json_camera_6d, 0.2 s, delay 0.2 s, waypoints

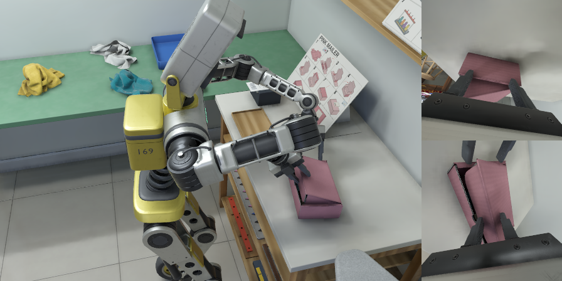R 315 124 1411, 67 55 50, 74 -52 -42, 36. L 364 63 1526, 1 99 12, 100 -2 2, 80. Base. Camera 1121, 0 -75 -66
{"right": {"position": [0.315, 0.124, 1.411], "rotation": [-0.028, -0.656, 0.755, 0.744, -0.518, -0.422], "gripper": 0.036}, "left": {"position": [0.364, 0.063, 1.526], "rotation": [-0.024, -0.124, 0.992, 1.000, -0.016, 0.022], "gripper": 0.080}, "base": [0.000, 0.000, 0.000]}

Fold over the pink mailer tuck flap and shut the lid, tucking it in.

{"right": {"position": [0.313, 0.127, 1.415], "rotation": [-0.029, -0.658, 0.753, 0.770, -0.495, -0.403], "gripper": 0.046}, "left": {"position": [0.364, 0.069, 1.532], "rotation": [-0.025, -0.138, 0.990, 1.000, -0.013, 0.023], "gripper": 0.080}, "base": [0.000, 0.000, 0.000]}
